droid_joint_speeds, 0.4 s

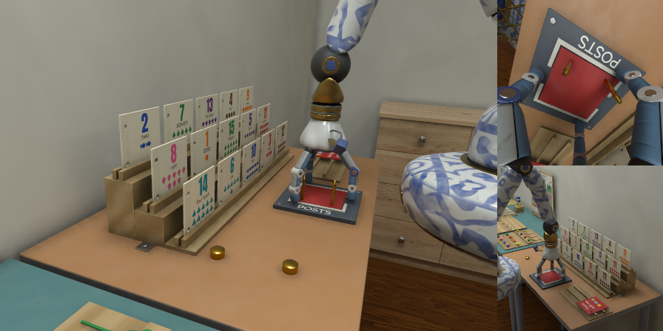R joints 8 29 8 133 -12 19 11, 384 0 28, -2 1 -100, 100 0 -2, 120, tips 0 -69 147, 59 33 147, -60 33 147. Torso joints 499. Base. Camera 277 701 301, 34 -89 -31, -93 -37 5

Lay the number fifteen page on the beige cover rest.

[0.03, -0.07, 0.03, 0.01, 0.02, 0.06, -0.02, 0.13, 0.000, -0.001, -0.002, 0.001, 0.004, -0.002, 0.001, 0.003, 0.000, 0.000, 0.000, 0.000, 0.000]
